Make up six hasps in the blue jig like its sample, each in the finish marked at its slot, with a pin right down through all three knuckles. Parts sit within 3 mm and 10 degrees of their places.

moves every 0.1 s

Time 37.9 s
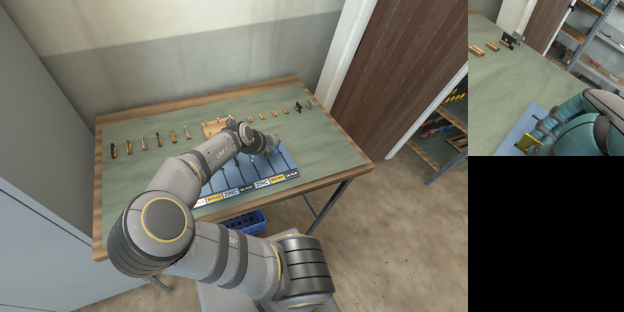C552 R524642368500596529595491530001t513531605i520545605m506545605e472573276

R500486501t500498500i500503500m500503500
R501476500t500492500i500509500m500509500
R501466500i500509500m500509500
R501459500
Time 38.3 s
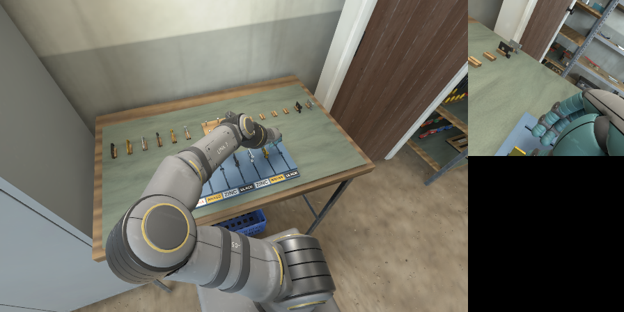C552 R524634367500596529595491530016t513525605i520554605m506554605e473571274

R501458501
R501463501
R501472501m499500500
R501483501
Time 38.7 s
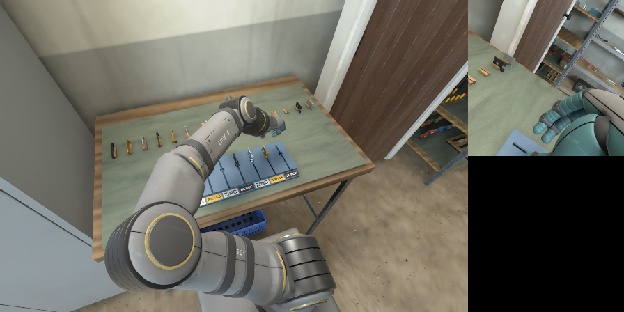C552 R524623367500596529595491531020t513523605i520556605m506556605e475569270

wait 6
R501500501
hold
hold
R500499502
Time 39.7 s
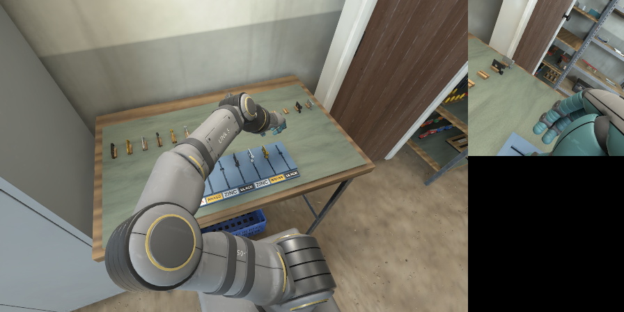C552 R524622368500596529595491530020t513523605i520556605m505556605e475568270

R497495503501499501500e505495498
R492486507503497503500e509490496
R486475511505495505500e515484492
R481462515508493507500e521479490
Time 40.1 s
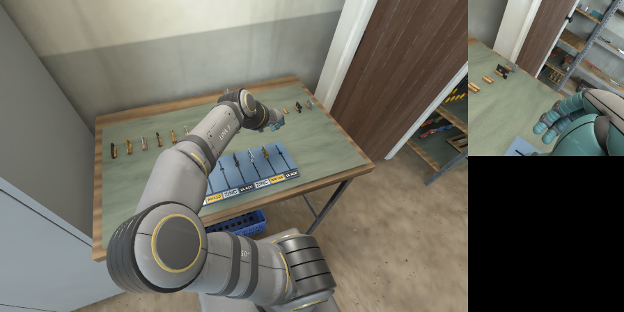C552 R522618369497595532594492533020t513523605i520556605m505556605e478566269

R479451518510491509500e529474489
R480440520512490512500e538470489
R486432521512490513500e546467492
R495427523513491515500e554466496
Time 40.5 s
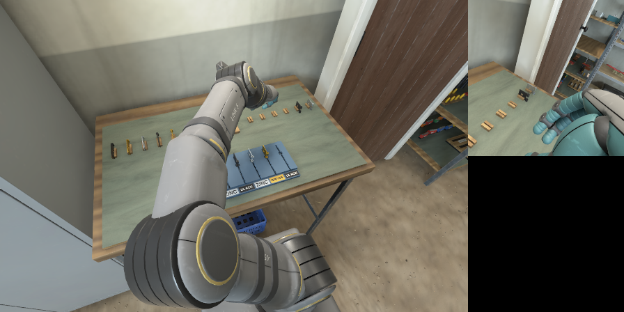C552 R514600375483589542591498542020t513523605i520556605m505556605e488557266

R508428525512493516500e561468503
R523435529511496516500e567471512
R538448534508498515500e569477523
R550466541506501514500e569484534
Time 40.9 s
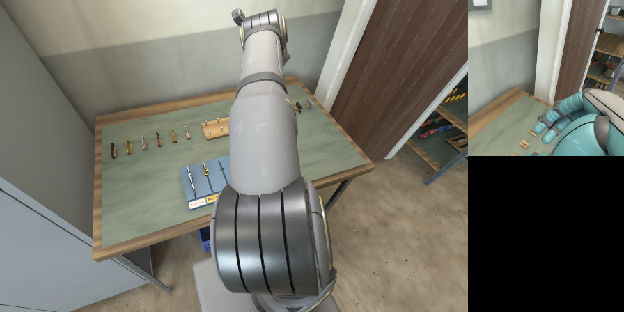C552 R518578384465579551588508548020t513523605i520556605m505556605e509547268

R560487547502504511500e565492544
R564510552498506508500e558500553
R565532554495507503500e548509561
R561550554492508499500e537517565
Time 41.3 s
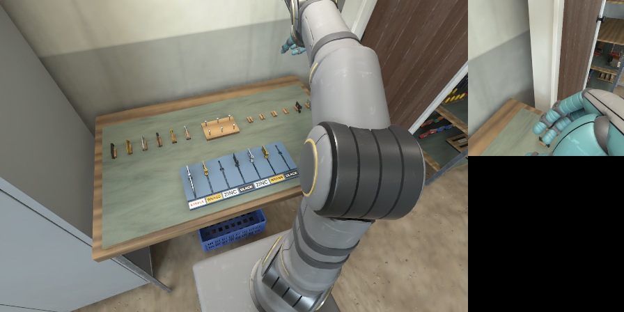C552 R538577399460575552588518543020t513523605i520556605m505556605e528545283

R555563552490508494500e526524566
R546571548488507490500e516529565
R537573542488505486500e506532561
R529569536488504483500e499534555
